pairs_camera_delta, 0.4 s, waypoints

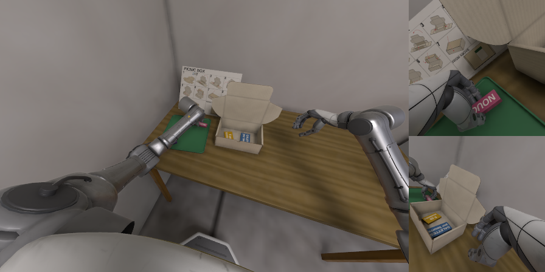R 430 -27 617, -28 55 79, -16 -83 53, 26, tips 15 29 134, 25 71 136, 6 72 136, -11 73 131. L -32 -88 916, 0 68 74, -37 68 -63, 25, tips 15 -29 134, 25 -69 135, 6 -69 135, -12 -69 131. Base. Head 17 47. Camera 1440, 0 -67 -74

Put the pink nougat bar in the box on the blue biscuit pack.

R: position x=+0 y=+0 z=+0 thumb thumb_x=+0 thumb_y=+1 thumb_z=-1 index index_x=+0 index_y=+0 index_z=+0 middle middle_x=+0 middle_y=+1 middle_z=-1 ring ring_x=+0 ring_y=+0 ring_z=+0 | L: position x=+0 y=-25 z=-27 grip=-15 thumb thumb_x=+1 thumb_y=-17 thumb_z=-5 index index_x=-1 index_y=+10 index_z=-3 middle middle_x=+0 middle_y=+5 middle_z=-2 ring ring_x=+0 ring_y=+2 ring_z=-1 | base forward=+0 left=+0 turn_left=+0.0 | head pan=-0.1 tilt=+0.0
